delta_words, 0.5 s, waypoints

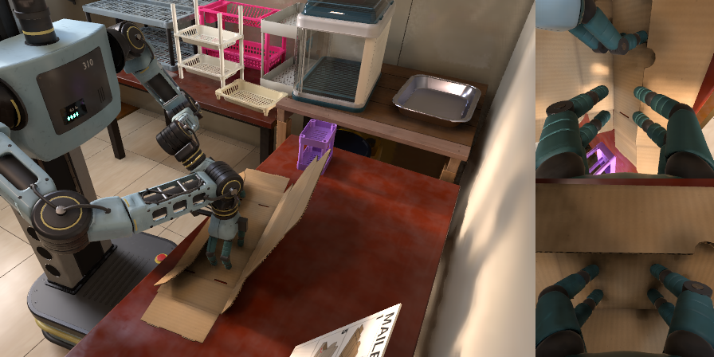R -83 725 643, 0 100 0, 32 0 95, 61, tips 19 -39 131, 19 39 131, -19 39 131, -19 -37 131. L -80 673 770, 64 74 -23, -70 68 23, 30, tips 18 18 130, 19 -28 131, -19 -27 131, -19 18 129. Base. Camera 1352, 1 61 79, 100 -2 0

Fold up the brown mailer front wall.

R left 3 down 10 near 1 tipleft 1 close 1t501501500i500499500m500500500r500500501 L left 79 up 18 away 29 tipaway 1 tipleft 1 open 10t500514502i500507500m500505500r500509502 B500500500
